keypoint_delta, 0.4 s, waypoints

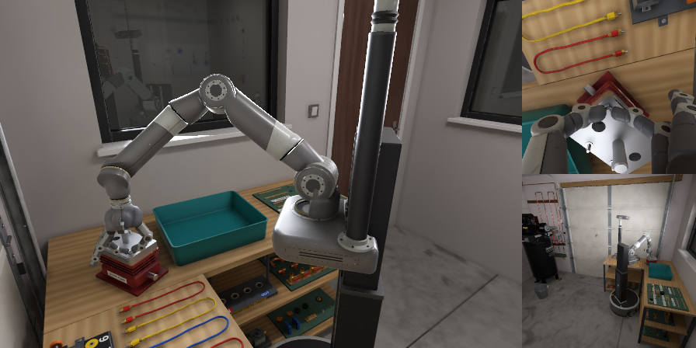R -440 599 845, 0 100 0, -96 0 -27, 7, tips 0 -17 159, 30 105 171, 0 13 160, -30 107 169. Base. Camera 753, 0 35 94, 100 0 0

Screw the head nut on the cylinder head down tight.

R500500499486500510516500491t500505499i500520486m500497500r500518488 B500500500
